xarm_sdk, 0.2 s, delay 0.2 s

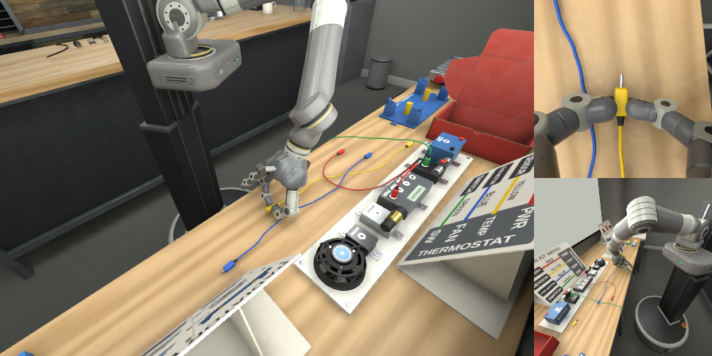R 394 -303 839, -31 -26 -91, -74 67 6, 7, tips 0 -18 157, 30 106 171, 0 13 160, -30 113 166. Base. Camera 544 -732 1356, -25 70 -67, 95 29 -5
arm.set_servo_cartesian([394.5, -303.3, 838.7, 176.4, -23.6, -130.6])
arm.set_gripper_position(39)
arm.move_thumb(0.0, -17.8, 156.9)
arm.move_index(30.3, 106.0, 171.0)
arm.move_middle(0.0, 12.5, 159.9)
arm.move_ring(-30.3, 113.3, 166.1)
base.move(0.0, 0.0, 0.0)

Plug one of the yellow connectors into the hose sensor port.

arm.set_servo_cartesian([409.6, -300.0, 882.4, 176.3, -11.3, -136.1])
arm.set_gripper_position(0)
arm.move_thumb(0.0, -10.8, 153.9)
arm.move_index(30.3, 96.7, 175.9)
arm.move_middle(0.0, 0.5, 152.9)
arm.move_ring(-30.3, 101.5, 173.8)
base.move(0.2, 0.0, 0.0)
